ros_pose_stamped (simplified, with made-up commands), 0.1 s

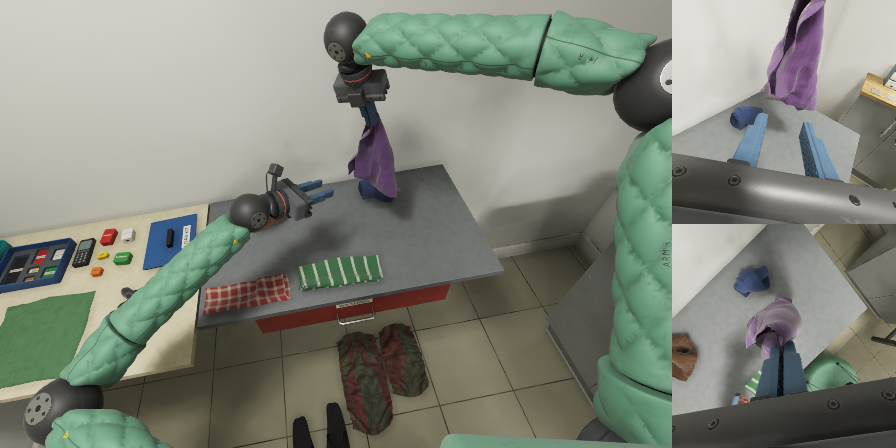R 832 -107 1179, 7 -27 -96, -60 -78 18, 2. L 788 41 1039, 37 -89 -27, -92 -38 0, 37. Base. Camera 145 148 1645, 64 -13 -75, -28 -96 -7
right_pose: {position: {x: 0.8324, y: -0.1067, z: 1.1787}, orientation: {x: 0.941, y: -0.309, z: 0.076, w: 0.120}}
right_gripper: {position: 0.0024}
left_pose: {position: {x: 0.7883, y: 0.0407, z: 1.0393}, orientation: {x: 0.662, y: -0.442, z: 0.503, w: 0.338}}
left_gripper: {position: 0.0372}
base: {forward: 0.0000, left: 0.0000, turn_left: 0.000}

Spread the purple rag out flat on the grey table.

right_pose: {position: {x: 0.8325, y: -0.1070, z: 1.1781}, orientation: {x: 0.940, y: -0.309, z: 0.076, w: 0.120}}
right_gripper: {position: 0.0000}
left_pose: {position: {x: 0.8042, y: 0.0289, z: 1.0363}, orientation: {x: 0.665, y: -0.432, z: 0.510, w: 0.333}}
left_gripper: {position: 0.0332}
base: {forward: -0.0001, left: 0.0001, turn_left: 0.000}
